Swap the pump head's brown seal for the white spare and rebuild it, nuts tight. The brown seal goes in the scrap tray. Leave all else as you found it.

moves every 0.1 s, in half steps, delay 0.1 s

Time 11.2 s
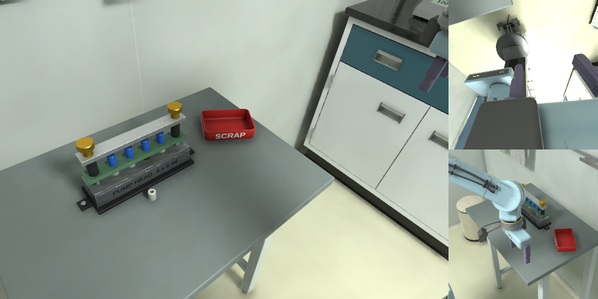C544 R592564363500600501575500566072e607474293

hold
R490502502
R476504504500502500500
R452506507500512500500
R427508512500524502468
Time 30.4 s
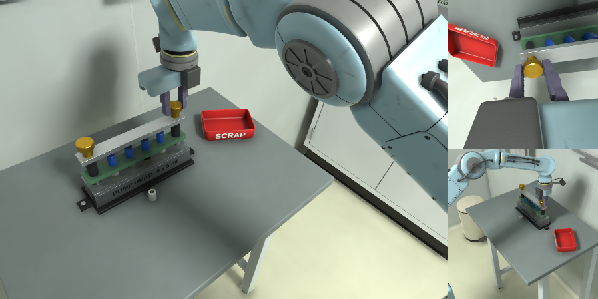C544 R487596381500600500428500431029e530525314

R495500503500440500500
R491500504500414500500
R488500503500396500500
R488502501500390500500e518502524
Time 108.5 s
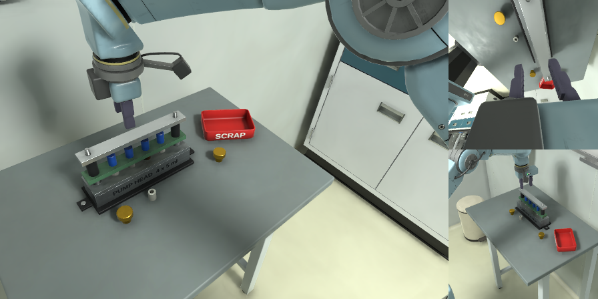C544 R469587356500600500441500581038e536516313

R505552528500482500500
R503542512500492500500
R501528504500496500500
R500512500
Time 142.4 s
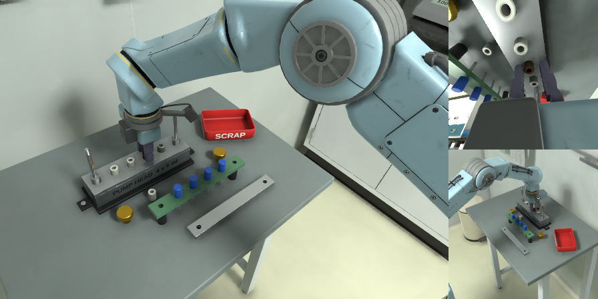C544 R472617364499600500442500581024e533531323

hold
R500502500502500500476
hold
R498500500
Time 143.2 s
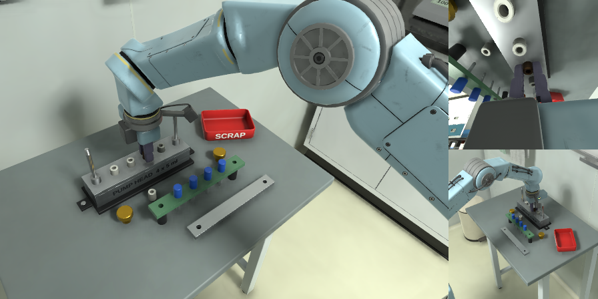C544 R472618364499600500442499581014e532532322

hold
R500492500
R500486500
R500478500
R500472500
R500466500
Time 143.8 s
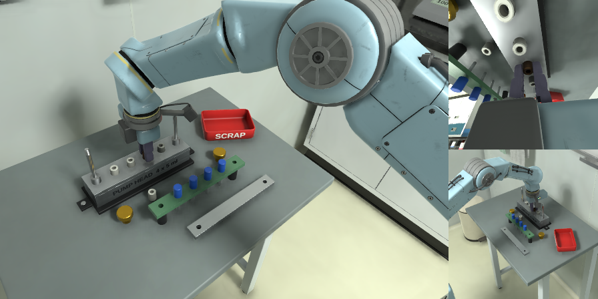C544 R472616364499600500442500581014e533531322

R500470500
R502474501
R505464503
R513438511
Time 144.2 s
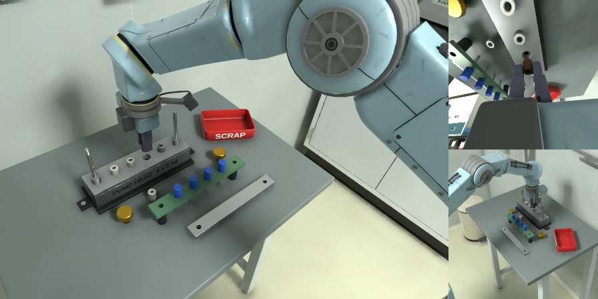C544 R472608365499600500442499581014e534526321

R524422523
R540420538
R553432551
R564450561
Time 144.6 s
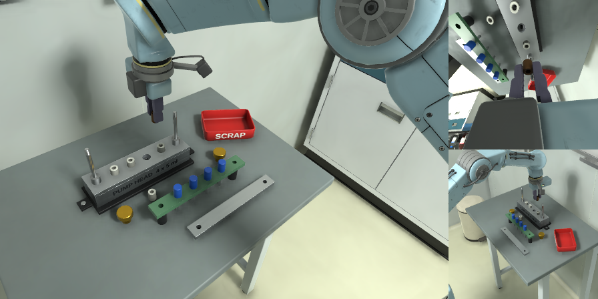C544 R480592372499600501442499581014e541518322

R572466569
R575488572
R575506572
R573526571500502500500
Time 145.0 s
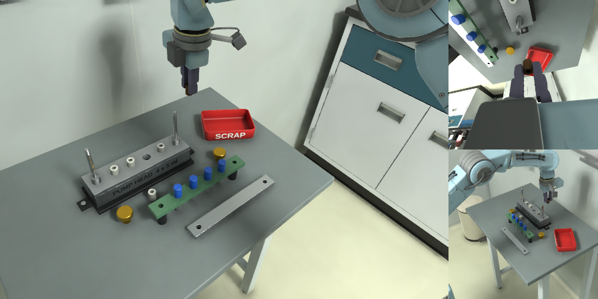C544 R495587385499600501442499581014e549516327

R570542567
R562560561
R554572553
R542584539
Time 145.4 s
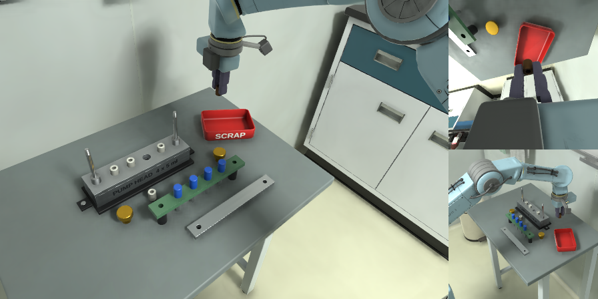C544 R510598399499600500443499582014e556521336

R532590529
R519584518500500500500
R509570510
R505548503
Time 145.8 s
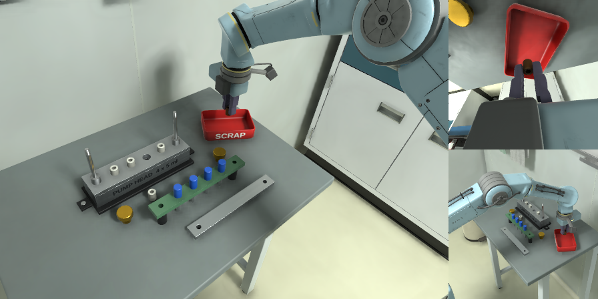C544 R516618405499600500443499582014e558533344

R502528501
R500512500
hold
R500500500
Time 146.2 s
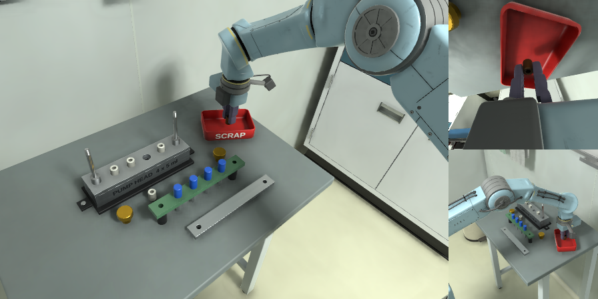C544 R516622405499600500443499582014e558535345

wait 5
R500506500
R500510500
R500514500
R500516500
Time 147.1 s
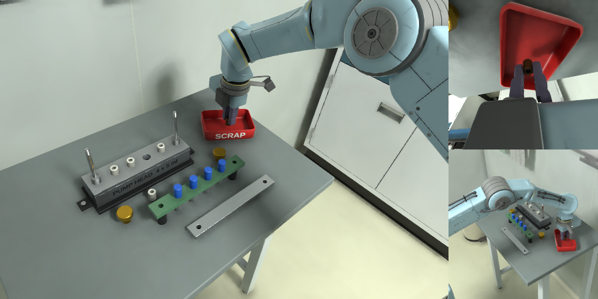C544 R516623405499600500443499582014e558536345

R500516500
R500512500500500500510
R500506500
hold
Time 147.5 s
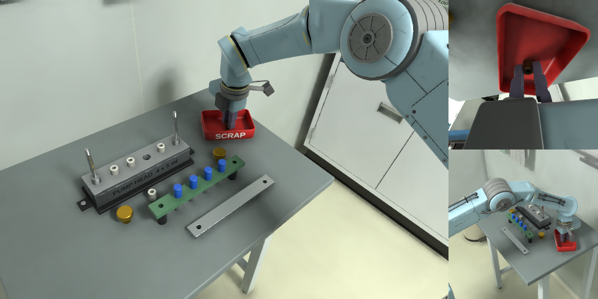C544 R516626405499600500443499582020e558538346

hold
hold
hold
R501490498
R503478495
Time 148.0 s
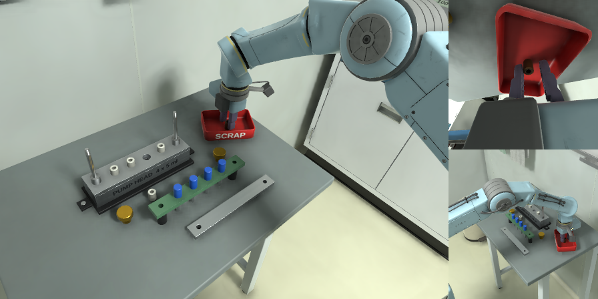C544 R516626405499600500443499582025e558537345

R506460492
R505444488
R502436465500498500500
R493436436500496500500
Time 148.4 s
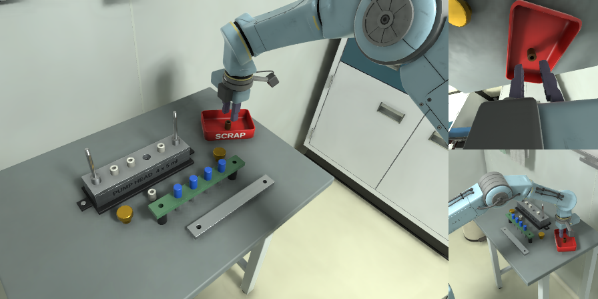C544 R517615401499600500442499582025e560527342

R478448417500492500500
R463462408500490500500
R452478405500488498500e475454446
R448486405500486498500e469466448
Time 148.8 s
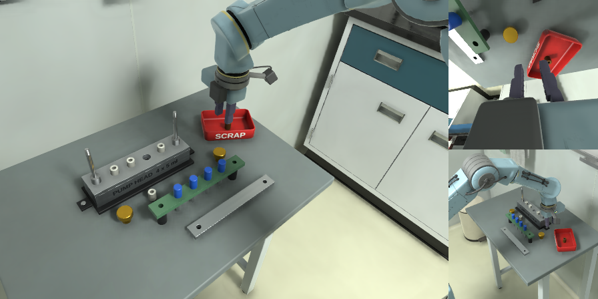C544 R509606381499600501436499577025e557513330

R445496408498486500500e468476454
R442502411498486500500e467484459
R435510411500486500500e462494462
R434520415500488500500
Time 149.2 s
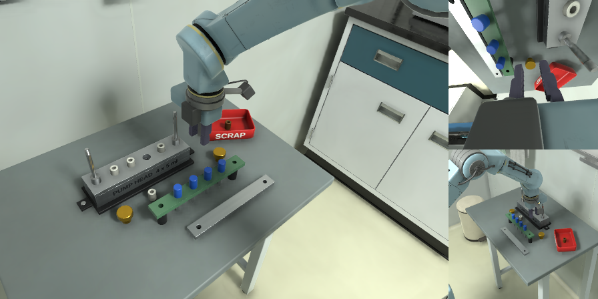C544 R496606361499600500428499570025e549509321

R437534425500490500500
R435542434500490500500
R442548454
R457550475500496500500
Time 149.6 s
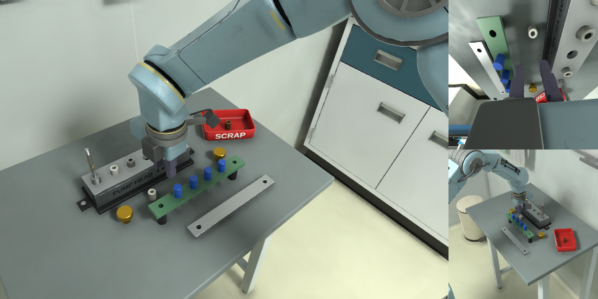C544 R483613348499600500424499565025e541513317

R473542492
R485526499
R494512501
hold
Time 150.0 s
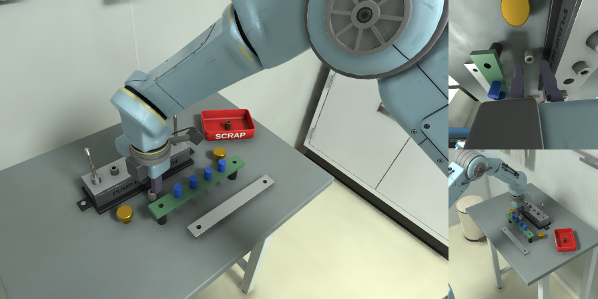C544 R478621347499600500423499564025e535520317

hold
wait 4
R500508500
R500518500
R500524500
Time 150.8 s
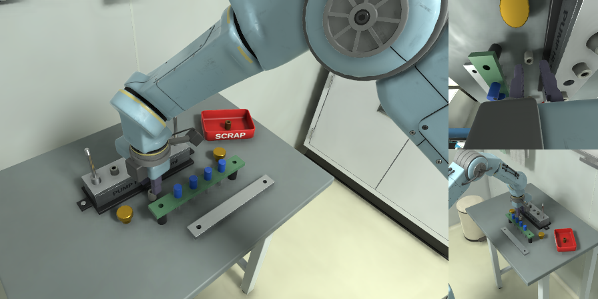C544 R478623347499600500423499564025e534522317

R498524500
R497520503
R495512505
R497504503
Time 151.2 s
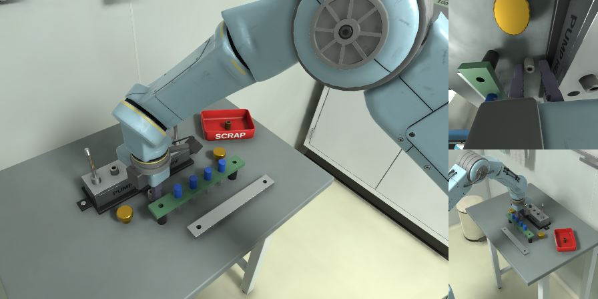C544 R477627347499600500423499564025e533525318

R500502500
R500500500500500500475
R500500500
hold
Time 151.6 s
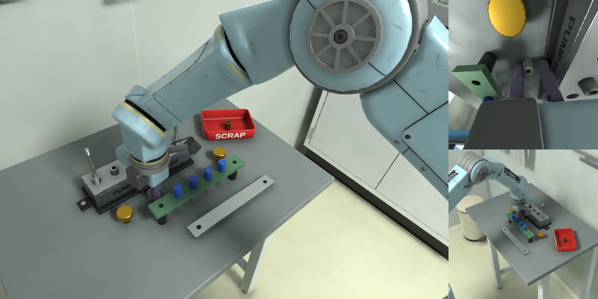C544 R477627347499600500423499564017e533525318

hold
hold
hold
hold
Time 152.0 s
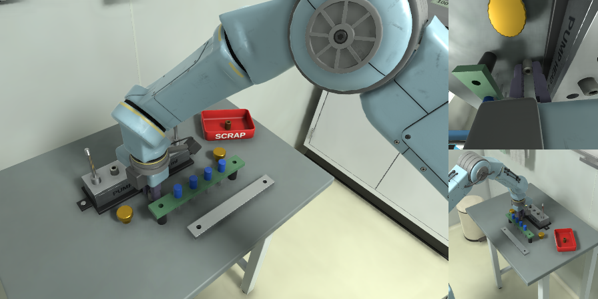C544 R477627347499600500423499564014e533525318

hold
R500486500
R500470502500502500500
R499442506500506500500
R495424514500512500500
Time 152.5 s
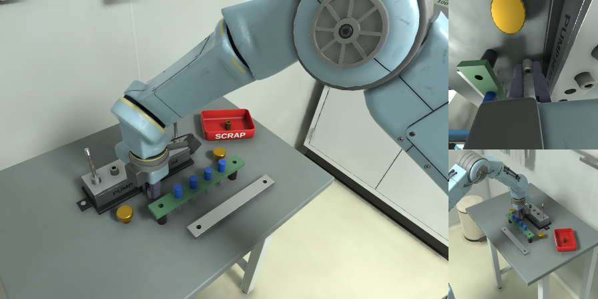C544 R477624347499600500424499565014e534523318

R491416529500520500500
R486426545500524500500
R481454556500522500500
R481490556498518500500
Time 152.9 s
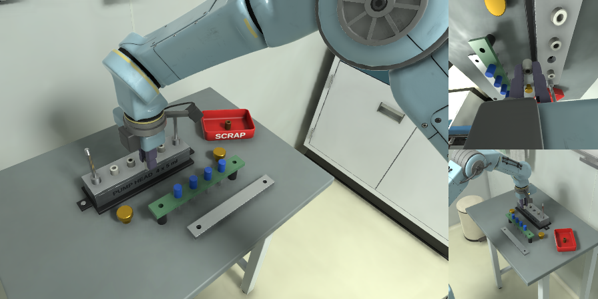C544 R475606355499600501434499575014e536519317

R485526547498514500500
R490544533500508500500
R494540516502504500500
R498528507
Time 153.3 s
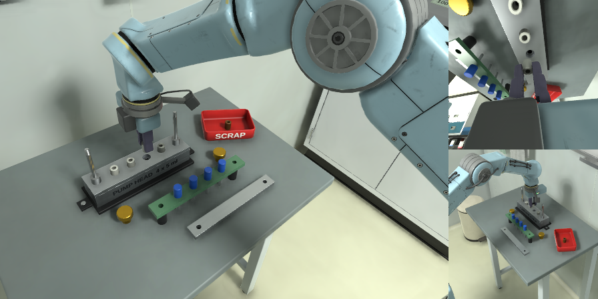C544 R472612364499600500441500581014e533529321

R500514500
hold
hold
hold
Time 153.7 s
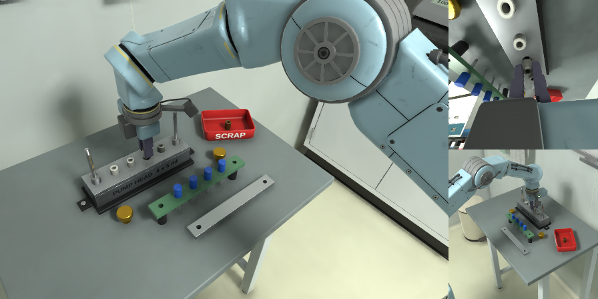C544 R472614364499600500442499581014e533530322

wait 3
R498504500
R498508500
R500512500
R500510500
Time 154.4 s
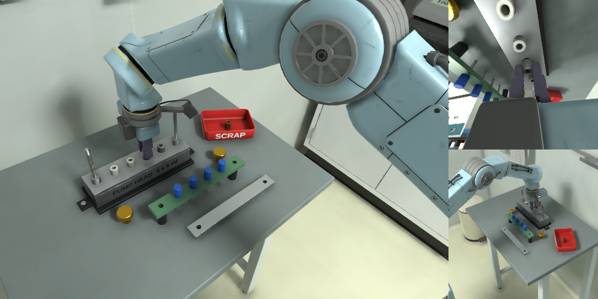C544 R472616364499600500442499581014e533531322

R500506500
hold
hold
R500508500
R500516500
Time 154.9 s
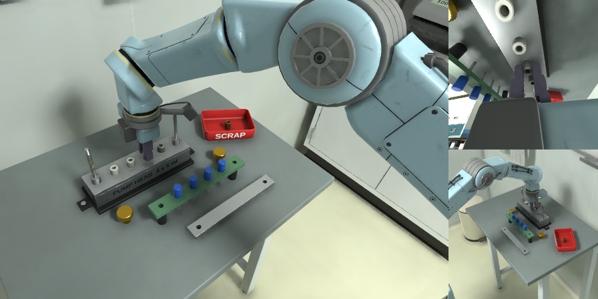C544 R472617364499600500442499581014e532531322

R500520500
R500522500
R500524500
hold
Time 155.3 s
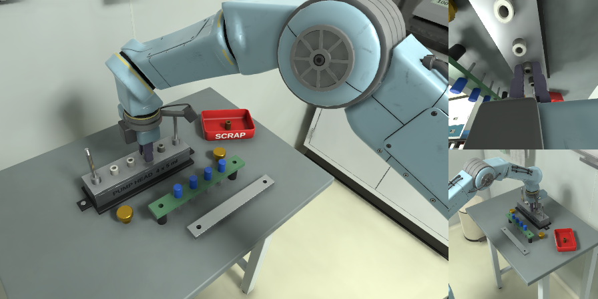C544 R472618364499600501442498581014e532532322

hold
R500520500498500499500
R500514500
R500508500
R500502500
R500496500
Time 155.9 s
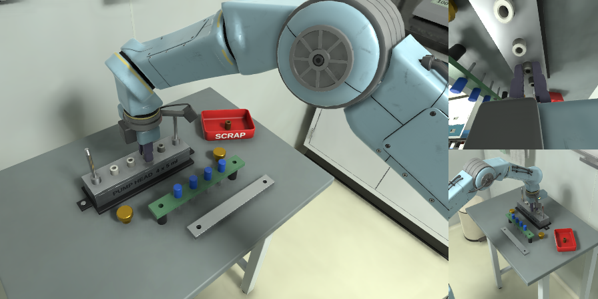C544 R472618364499600500442499581014e532532322

R500494500
R500494500
hold
hold
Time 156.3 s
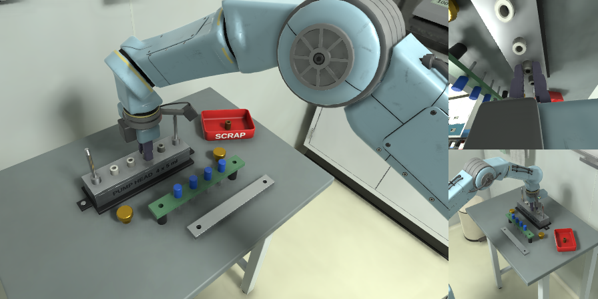C544 R472617364499600500442500581014e532531322

R500494500
R500490500
R500490500
hold
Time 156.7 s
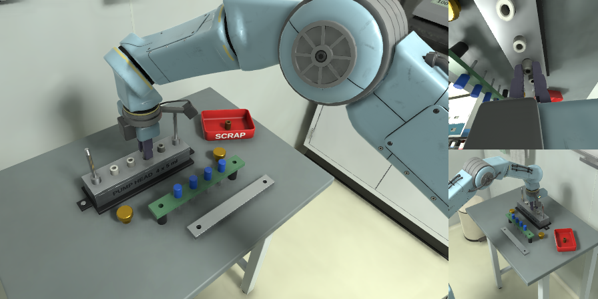C544 R472615364499600500442500581014e533531322

R500504500
R500512500
R500520500
R500522500
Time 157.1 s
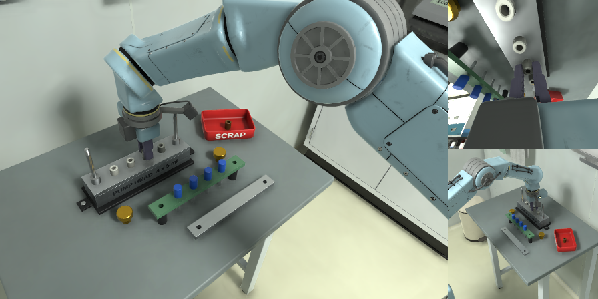C544 R472617365499600500442499581014e532531322

R500524500
R502526500
R502524500
hold
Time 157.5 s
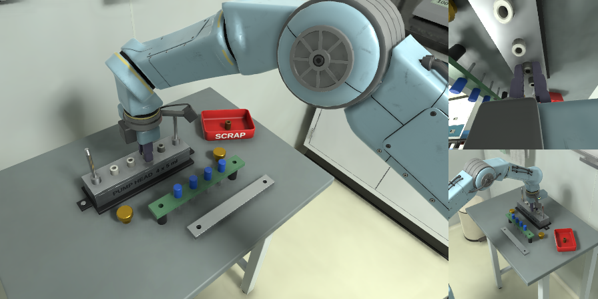C544 R472618365499600501442499581014e532532322

hold
R502516500
R502508500
R502500500
R502494500
R502492500
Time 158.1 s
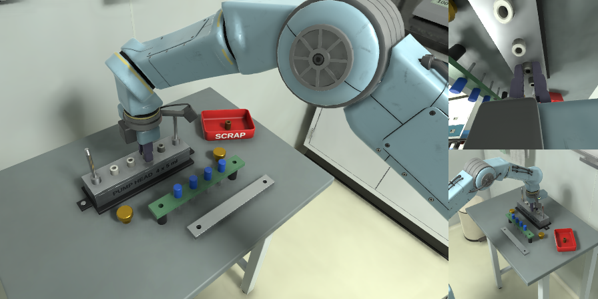C544 R472618365499600500442499581014e532532322

hold
hold
R502498500
R500500500500502500510
R500502500
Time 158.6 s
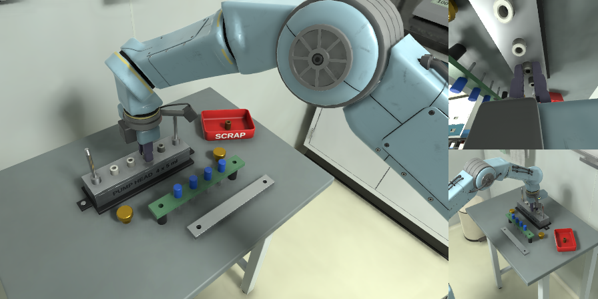C544 R472618365499600500442500582016e532532322

R500502500500500500500
hold
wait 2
R501492498
R503482497
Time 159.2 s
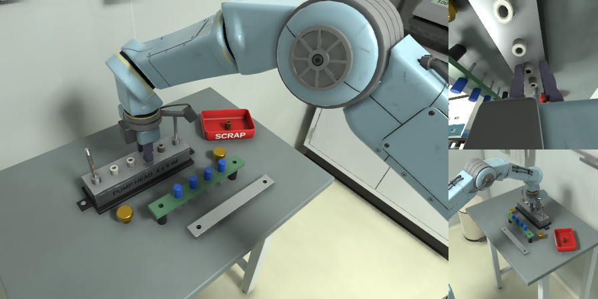C544 R472618364499600500442500582024e532531322

R505470497
R509464494500500500515
R527464485500498500500
R547472474500496500500
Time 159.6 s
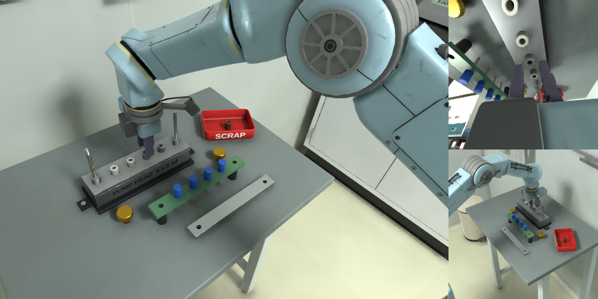C544 R474611363499600500442499581024e536524321

R566478466500494500500
R579482460500492500500
R584488457500490500500
R582496456500490498500
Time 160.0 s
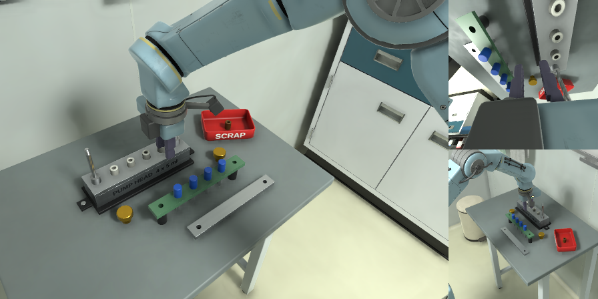C544 R488606355499600500438499578034e546508317

R567506463500494498500
R551512473
R533516484500498500500
R515516492
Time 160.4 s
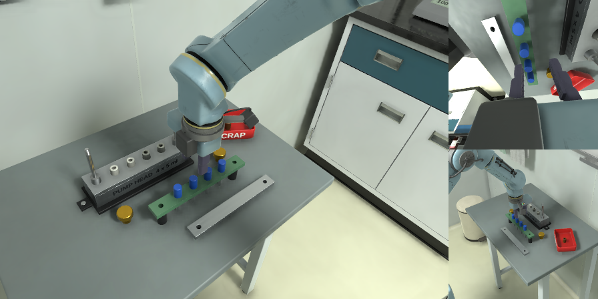C544 R502608347499600500435499576039e552501315

R503510497
R502504500
hold
hold
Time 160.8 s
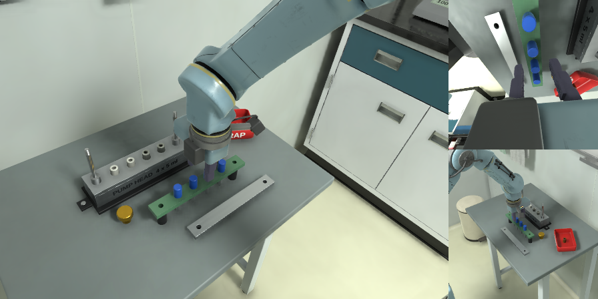C544 R503610347499600500434499575039e552502315

R498510500
R500518500
R500526500
R500530500
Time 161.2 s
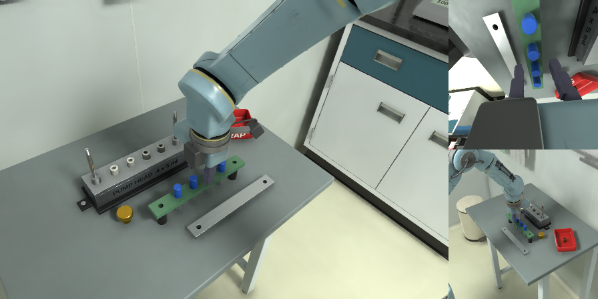C544 R503613347499600500434499575039e550504316

R500532500
R498528500
R497520503
R495512505
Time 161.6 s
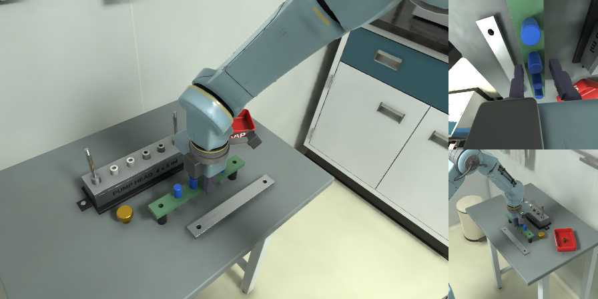C544 R502619347499600500434499575039e548507318

hold
hold
R500500500500500500461
hold
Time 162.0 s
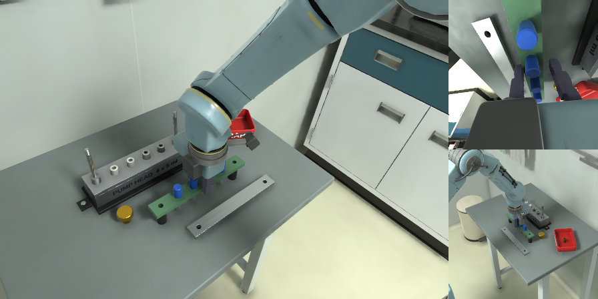C544 R502620347499600500434499575038e548508318

hold
hold
hold
hold
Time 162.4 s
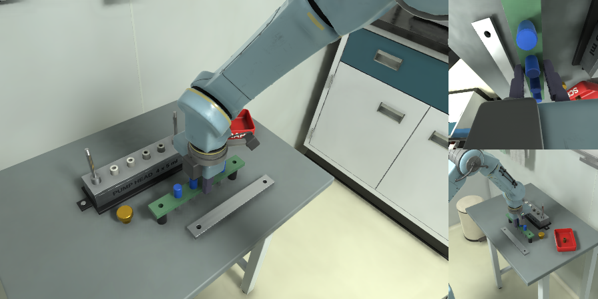C544 R502620347499600500434499575029e548508318

hold
hold
R498486500e500492492
R492470502e503486487
R472448511e503486487
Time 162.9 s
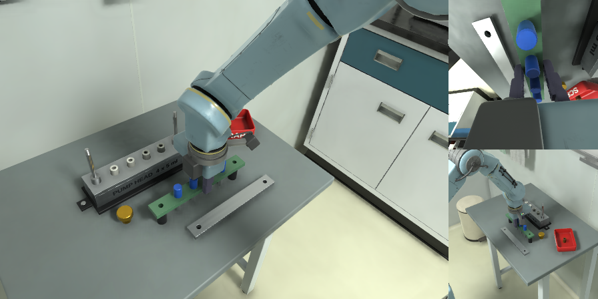C544 R502618348499600500434499575029e548506317

R453436520
R434430524
R424432527
R418438528
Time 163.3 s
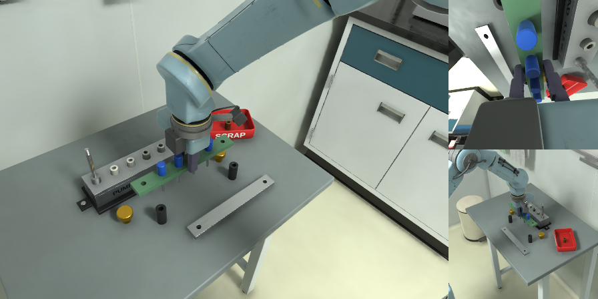C544 R491605352499600500434499575029e545507315

R419446530
R426460526
R438476523
R457492517
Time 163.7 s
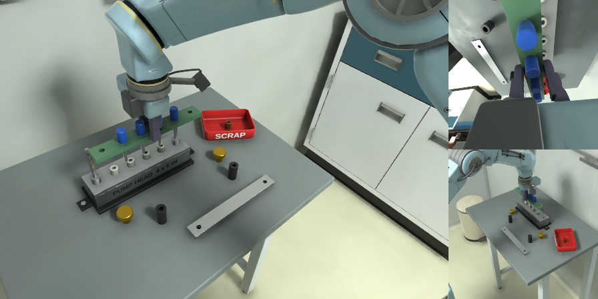C544 R476595358500600500434500575029e539514316

R478504510
R493504504
hold
R500498500
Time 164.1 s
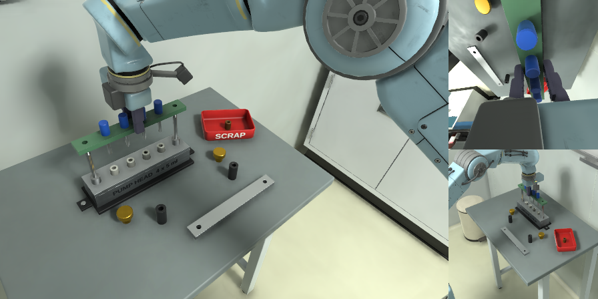C544 R470595360499600500434500575029e535521317

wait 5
R500502500
R500508500
R500510500
R500508500
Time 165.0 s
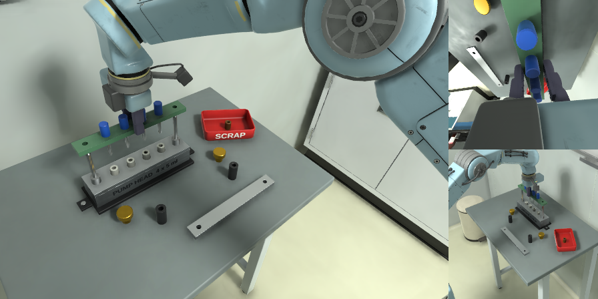C544 R470596360499600500434499575029e535521317

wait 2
R500498500
hold
R500500500
R502504500
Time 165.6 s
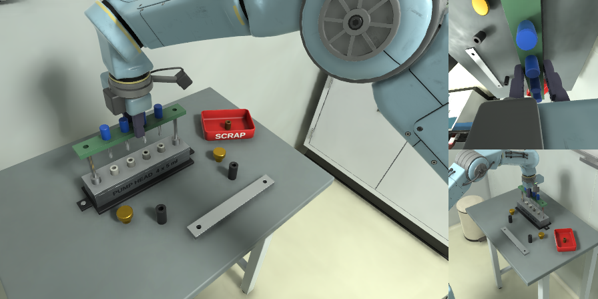C544 R470597360499600500434499575029e535522317

R502510500
R500512500
R500510500
R500506500
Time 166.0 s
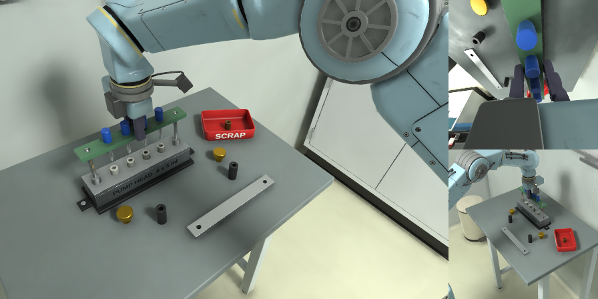C544 R470600360499600500434499575029e534522318

hold
hold
hold
R500506500
R500514500
